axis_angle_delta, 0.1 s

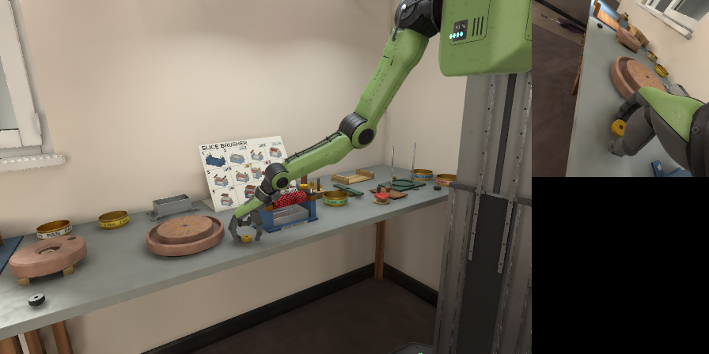R 526 -385 17, -2 -3 -100, 88 -48 0, 46, tips 15 17 125, 23 77 126, 7 77 125, -10 40 66. Base. Camera 829 452 438, -40 -88 -25, -90 42 -5

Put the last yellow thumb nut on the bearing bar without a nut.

position: 0.0 0.0 0.0; gripper: 3.9; thumb: 0.0 0.5 0.0; index: 0.0 -0.6 0.0; middle: 0.0 -0.5 0.0; ring: 0.0 0.0 0.0
base: 0.0 0.0 0.0
